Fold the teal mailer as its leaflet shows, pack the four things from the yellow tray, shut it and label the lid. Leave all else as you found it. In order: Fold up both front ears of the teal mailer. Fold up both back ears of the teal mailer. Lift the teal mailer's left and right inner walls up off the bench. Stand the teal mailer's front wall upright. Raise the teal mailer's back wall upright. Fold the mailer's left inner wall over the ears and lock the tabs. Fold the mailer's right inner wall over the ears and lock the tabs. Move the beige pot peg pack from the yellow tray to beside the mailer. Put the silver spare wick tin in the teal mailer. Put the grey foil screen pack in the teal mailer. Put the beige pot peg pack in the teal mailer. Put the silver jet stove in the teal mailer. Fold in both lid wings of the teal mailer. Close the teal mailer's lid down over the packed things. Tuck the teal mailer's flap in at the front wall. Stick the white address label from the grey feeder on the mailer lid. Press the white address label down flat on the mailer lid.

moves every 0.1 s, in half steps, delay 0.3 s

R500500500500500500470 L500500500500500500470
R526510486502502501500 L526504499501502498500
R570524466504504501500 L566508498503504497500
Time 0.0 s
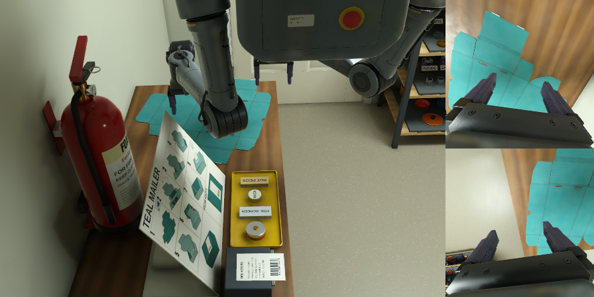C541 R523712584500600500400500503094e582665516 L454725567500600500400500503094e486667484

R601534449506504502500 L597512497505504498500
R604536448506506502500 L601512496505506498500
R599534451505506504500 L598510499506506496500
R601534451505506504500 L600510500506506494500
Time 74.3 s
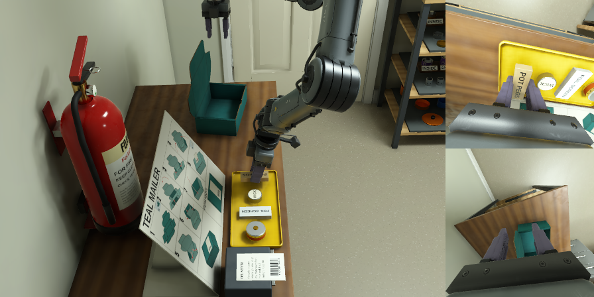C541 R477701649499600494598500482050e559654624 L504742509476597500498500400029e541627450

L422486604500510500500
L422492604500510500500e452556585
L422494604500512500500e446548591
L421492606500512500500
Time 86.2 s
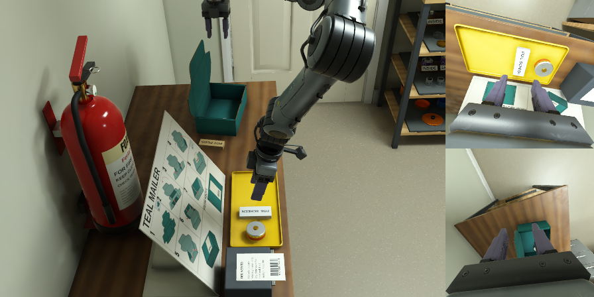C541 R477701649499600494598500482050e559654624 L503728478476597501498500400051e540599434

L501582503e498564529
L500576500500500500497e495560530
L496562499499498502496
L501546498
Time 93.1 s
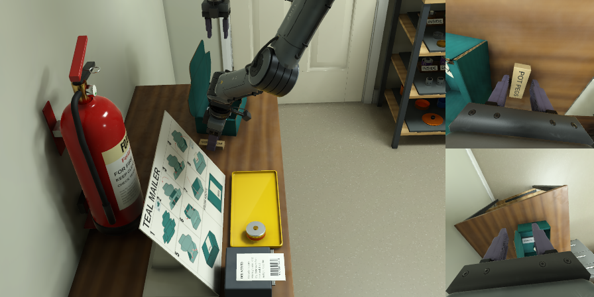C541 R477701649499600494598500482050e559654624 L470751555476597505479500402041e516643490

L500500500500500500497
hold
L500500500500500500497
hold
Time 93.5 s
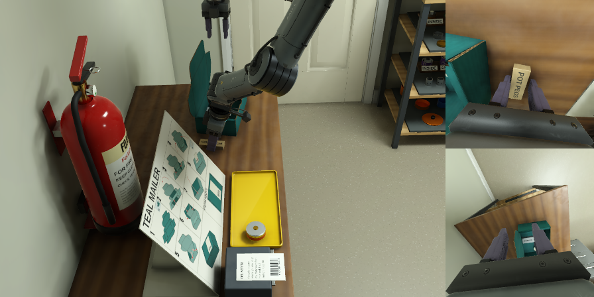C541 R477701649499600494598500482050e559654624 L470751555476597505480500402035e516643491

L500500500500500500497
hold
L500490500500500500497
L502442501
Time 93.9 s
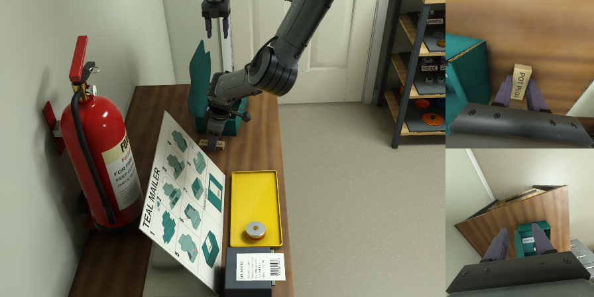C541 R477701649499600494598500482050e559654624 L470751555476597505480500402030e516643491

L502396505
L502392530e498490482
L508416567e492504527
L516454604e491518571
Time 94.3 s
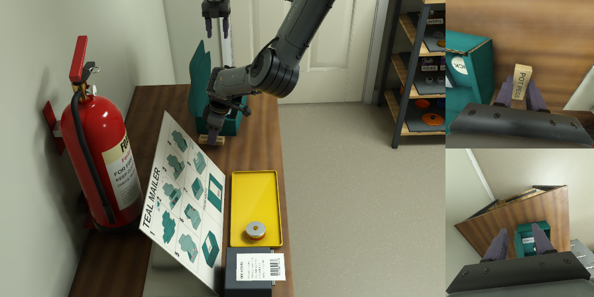C541 R477701649499600494598500482050e559654624 L470743555476597505480500402029e516642488

L519486624e492524599
L520500633500498500500e493518614
L519500635e494510617
L520502633e495500619
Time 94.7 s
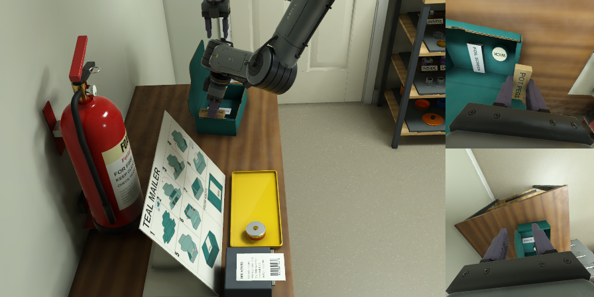C541 R477701649499600494598500482050e559654624 L473728572476597505479500402029e515643492

L521510625e497490620
L515548595
L509590557500500500500
L503602522
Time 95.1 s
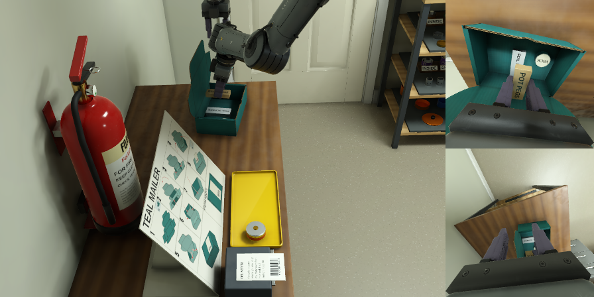C541 R477701649499600494598500482050e559654624 L476729598476597505480500402029e514645517

L500586506502500501510
L497550497
L499518496
hold
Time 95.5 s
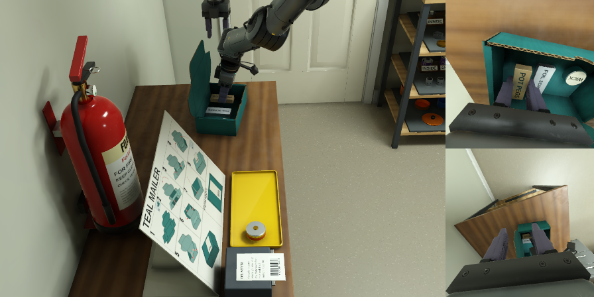C541 R477701649499600494598500482050e559654624 L479745612476597504481499402029e516641541

hold
hold
hold
hold
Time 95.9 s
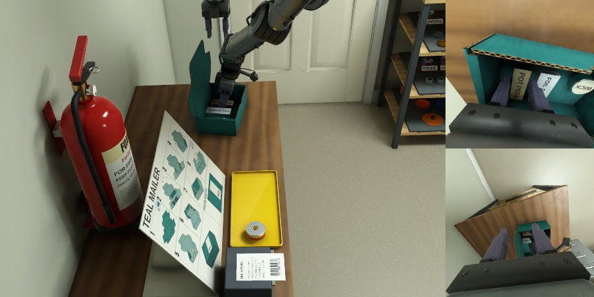C541 R477701649499600494598500482050e559654624 L478751612476597505481500402039e519640546

L500460500e476504461
L500420500e463508431
L495406485
L492420450
L483440411
L475468380e493510383
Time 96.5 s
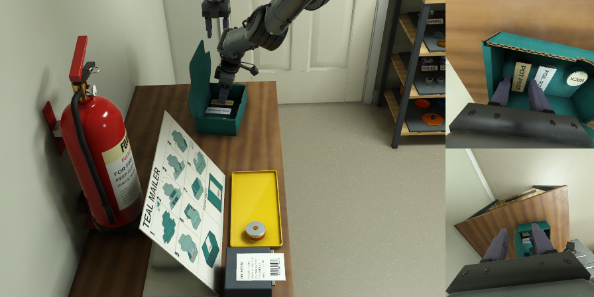C541 R477701649499600494598500482050e559654624 L478742612476597505481500402039e514641539

L472490371e495500383
L474500367e499492385
L476500366e502484388
L479500365e508478390
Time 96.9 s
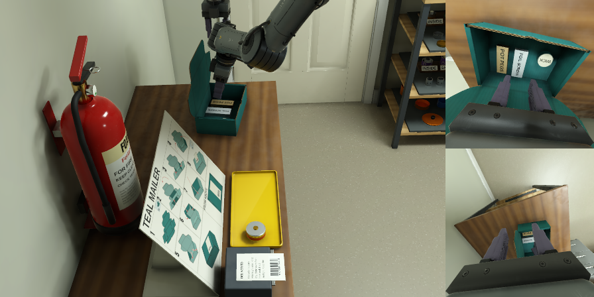C541 R477701649499600493598500482050e559654624 L475729595476597505481500402039e512644516

L487500366500498500531e513472392
L507500369500496500500e524468392
L527500372500496500500e534464393
L542502373500494500500e540458395
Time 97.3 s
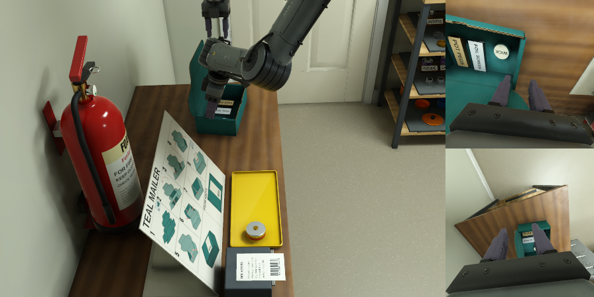C541 R477701649499600493598500482050e559654624 L470729566476597505481500402039e513641491

Re506502502 L546500374500494500500e544450401
L546500374500494500500e544442407
L546500374500492500500e543434416
L546500374500492500500
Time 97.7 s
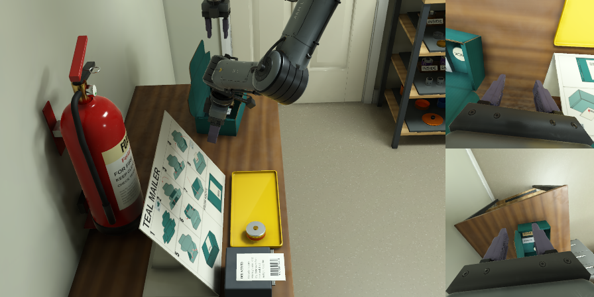C541 R477701649499600493598500482050e559654624 L475729537476597504484500401066e519633467

L546500374500494500500
L547500375500494500500
L546498374500494500500
L546498374500494500500
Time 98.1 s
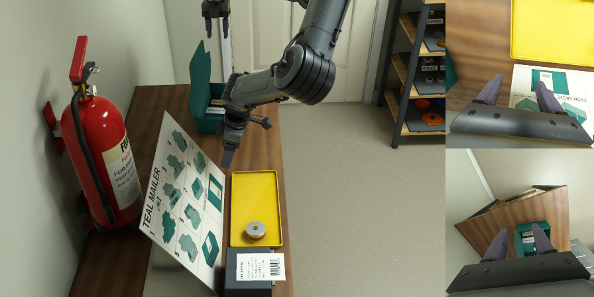C541 R477701649499600493598500482050e559654624 L485729510476597503490500401070e529618448

L544500378500494500500
L541500387500494500500
L534500406500494500500
L522498438
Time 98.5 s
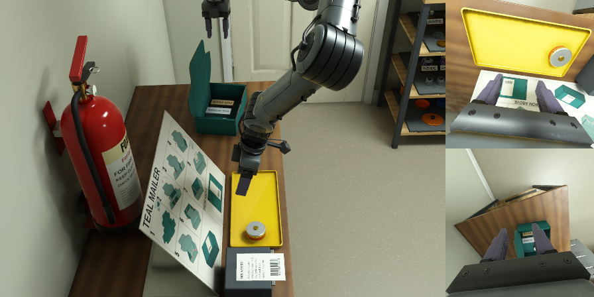C541 R477701649499600493598500482050e559654624 L495728482476597502494500400070e537602436

L513500469
L505500487
hold
hold
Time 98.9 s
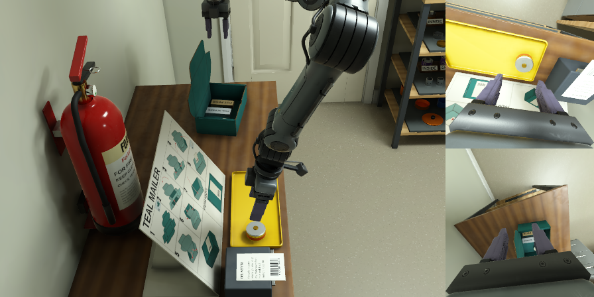C541 R477701649499600493598500482050e559654624 L502728462476597501498500400070e541593432

hold
hold
L499534502
L499566502
L501576504
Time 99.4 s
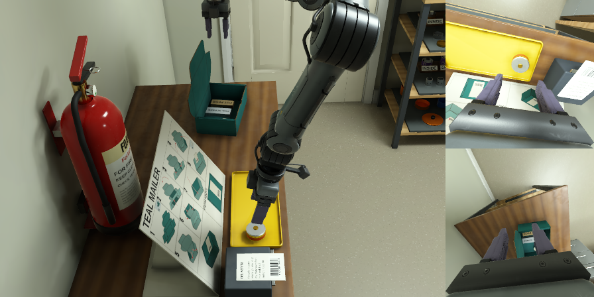C541 R477701649499600494598500482050e559654624 L503728460476597501498500400070e541592432

L500570500499500502497e495562526
L500558500499500502496
L498542499
L500522500
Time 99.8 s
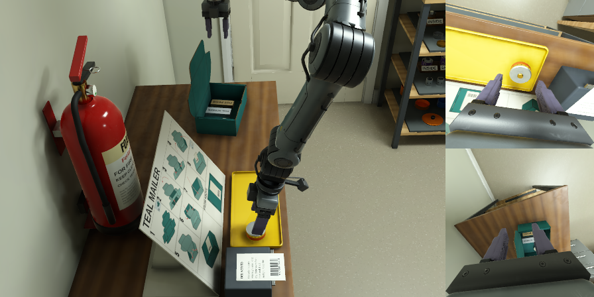C541 R477701649499600494598500482050e559654624 L503741460476597501498500400070e541602435

L500506500501498498497
hold
L501498498498500499497
hold
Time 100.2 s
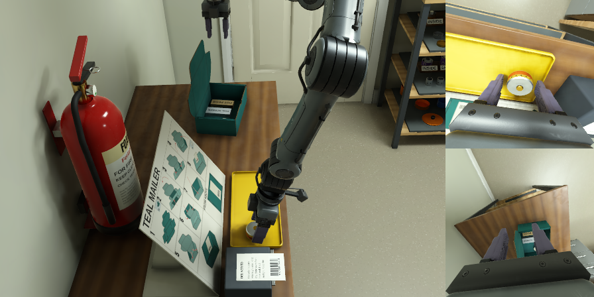C541 R477701649499600494598500482050e559654624 L503749460475597501498500400064e540611439

L500500500500500500497
hold
L500500500500500500497
hold
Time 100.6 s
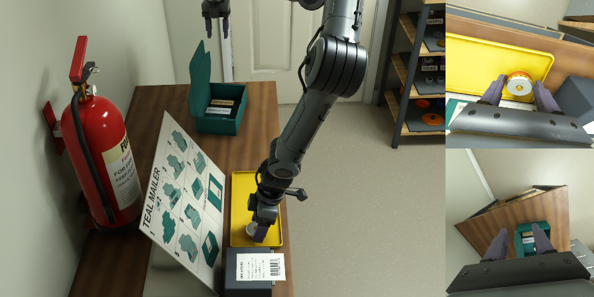C541 R477701649499600494598500482050e559654624 L503749460476597500498500400058e540611439

L500500500500500500497
hold
L500492506500500500497
L501454532
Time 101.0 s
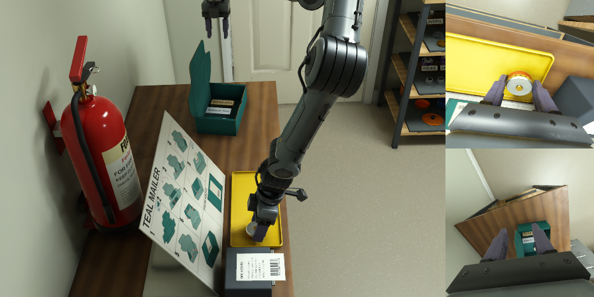C541 R477701649499600494598500482050e559654624 L503749460476597500498500400053e540611439

L500418564500502500500
L482428591500504500500
L460458615500506500500
L449478628502506501500
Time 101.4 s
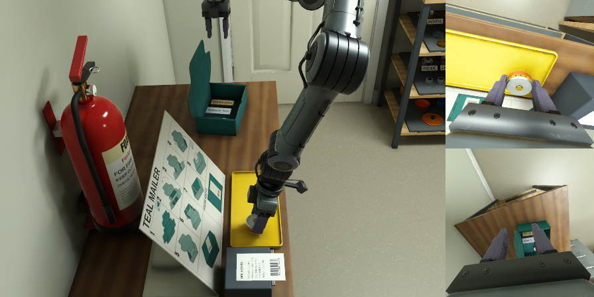C541 R477701649499600494598500482050e559654624 L503742465476597500498500400052e540608438

L446486627500506500500
L447490623500508500500e462562546
L446488625500508500500e457562555
L447488623500508500500e456564563
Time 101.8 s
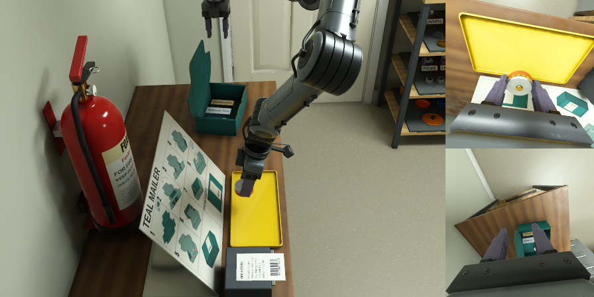C541 R477701649499600494598500482050e559654624 L495733490476597501494500400052e537608439

L446490625500506500500e456564574
L447490623500506500500e456560582
L446488625500508500500e453554589
L447488623500508500500e452548598
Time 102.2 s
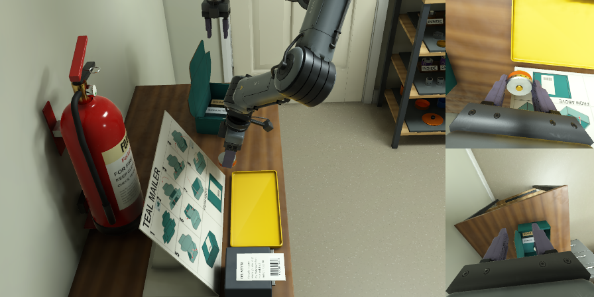C541 R477701649499600494598500482050e559655624 L483731517475597503488500401052e528622451

L449488624500506500500e454542605
L459492626500504500500e459534608
L472494630500504500500e466528613
L490498634e475524616
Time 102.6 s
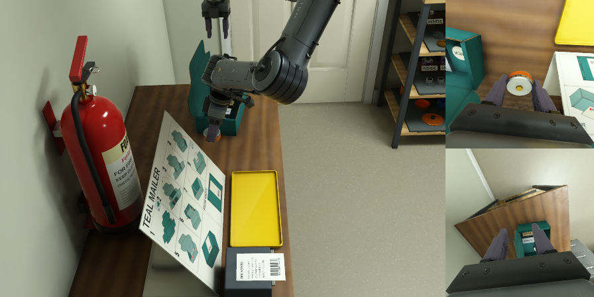C541 R477701649499600494598500482050e559655624 L471728545476597504483500402052e518634470

L500508630e482518615
L504546599e489510600
L504584565e497504586
L502596529e503502569
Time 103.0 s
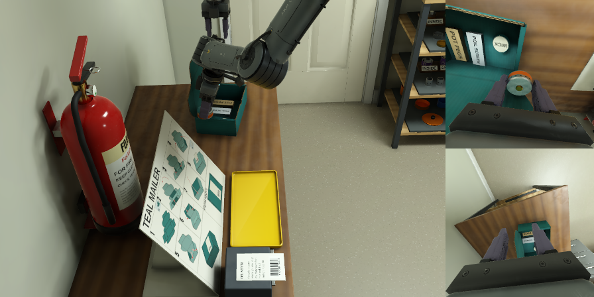C541 R477701649499600494598500482050e559655624 L466728574476597504480500402052e510641495

L499586508502500501509e508504554
L499554496
hold
hold
